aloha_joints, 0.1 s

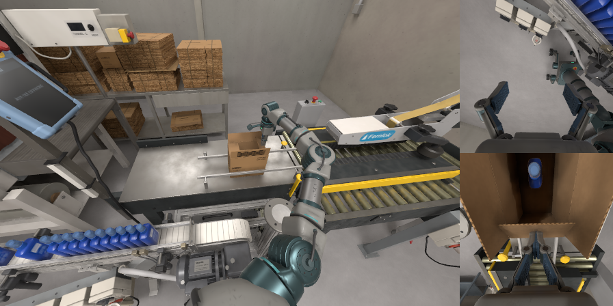R joints 119 71 -112 63 96 -97 -67, 465 -628 226, -1 0 -100, 85 -53 -1, 0. L joints -1 115 21 108 119 -97 25, 363 429 344, 0 0 -100, 0 -100 0, 96. Torso joints 352. Base. Head -39 46. Camera 74 -52 833, 54 -44 -72, -63 -77 0
[-0.015, 2.007, 0.366, 1.882, 2.081, -1.698, 0.440, 1.00, 2.072, 1.239, -1.950, 1.102, 1.675, -1.696, -1.175, 0.00, 0.352, 0.000, 0.000, 0.000, -0.687, 0.801]

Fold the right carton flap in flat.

[-0.014, 2.006, 0.365, 1.883, 2.081, -1.699, 0.440, 1.00, 2.035, 1.244, -1.947, 1.128, 1.684, -1.657, -1.152, 0.00, 0.352, 0.000, 0.000, 0.000, -0.685, 0.801]
